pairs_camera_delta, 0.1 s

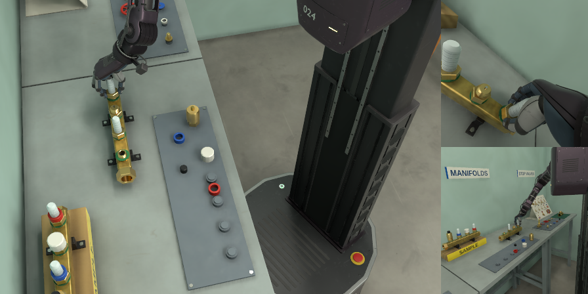R -281 -144 1398, 0 60 80, -99 12 -9, 24, tips 12 20 104, 21 56 105, 6 57 106, -8 35 48, -18 35 43. Base. Camera 1123, 0 -60 -80

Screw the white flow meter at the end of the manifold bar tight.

position x=+0 y=+0 z=+0 rotation rx=+0.4 ry=+17.3 rz=+23.3 grip=-15 thumb thumb_x=+2 thumb_y=+18 thumb_z=-5 index index_x=-1 index_y=-9 index_z=-3 middle middle_x=-1 middle_y=-11 middle_z=-4 little little_x=+0 little_y=+0 little_z=+0 | base forward=+0 left=+0 turn_left=+0.0
